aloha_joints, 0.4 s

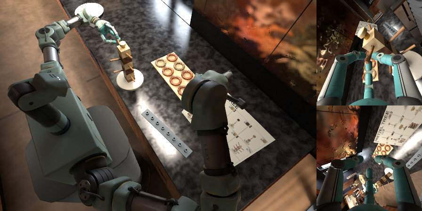R joints 127 48 -79 106 -111 92 43, 520 -165 1428, 68 37 -64, -73 23 -64, 33, tips 0 -25 146, 21 12 147, -21 13 147. L joints 85 86 -90 69 -46 108 121, 422 474 1193, 30 -93 -22, -92 -21 -33, 16, tips 0 16 143, 14 -9 144, -13 -8 144. Torso joints 447. Base. Camera 174 -362 1888, 27 42 -87, 84 -54 1
[1.488, 1.509, -1.564, 1.202, -0.803, 1.885, 2.117, 0.11, 0.000, 0.016, 0.143, 0.014, -0.009, 0.144, -0.013, -0.008, 0.144, 2.213, 0.840, -1.381, 1.844, -1.935, 1.601, 0.746, 0.23, 0.000, -0.025, 0.146, 0.021, 0.012, 0.147, -0.021, 0.013, 0.147, 0.447, 0.000, 0.000, 0.000]

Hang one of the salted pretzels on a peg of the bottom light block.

[1.487, 1.508, -1.565, 1.200, -0.804, 1.887, 2.115, 0.24, 0.000, 0.025, 0.146, 0.022, -0.013, 0.146, -0.022, -0.013, 0.146, 2.213, 0.839, -1.381, 1.844, -1.936, 1.601, 0.747, 0.23, 0.000, -0.025, 0.146, 0.021, 0.012, 0.147, -0.022, 0.012, 0.146, 0.447, 0.000, 0.000, 0.000]
